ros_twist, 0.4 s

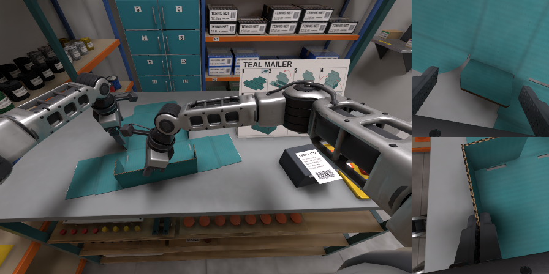R 439 79 69, 1 47 -88, 100 -1 0, 2. L 644 168 79, 24 2 -97, -97 -6 -24, 100. Base. Head -15 45. Camera 118 -21 499, 68 -18 -71, -26 -97 0

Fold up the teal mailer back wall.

right_twist: {linear: {x: 0.000, y: 0.000, z: 0.000}, angular: {x: 0.00, y: 0.00, z: 0.00}}
right_gripper: {position: 0.000}
left_twist: {linear: {x: -0.023, y: 0.001, z: -0.082}, angular: {x: 0.00, y: 0.00, z: 0.00}}
left_gripper: {position: 0.100}
cmd_vel: {linear: {x: 0.000, y: 0.000}, angular: {z: 0.000}}
head: {pan: 0.00, tilt: 0.00}
